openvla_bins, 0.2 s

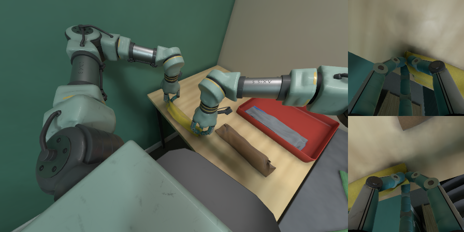R 118 67 516, 0 63 77, -33 73 -60, 3, tips 0 -11 146, 7 2 147, -9 4 147. L -26 -90 644, -8 51 86, 100 6 6, 1, tips 0 11 147, 5 -5 148, -5 -5 148. Base. Camera 481, 0 -64 -77

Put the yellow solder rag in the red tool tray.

129 125 126 128 128 128 5 128 128 128 128 128 128 128 128 128 128 125 125 128 128 128 12 128 128 128 128 128 128 128 128 128 128 128 128
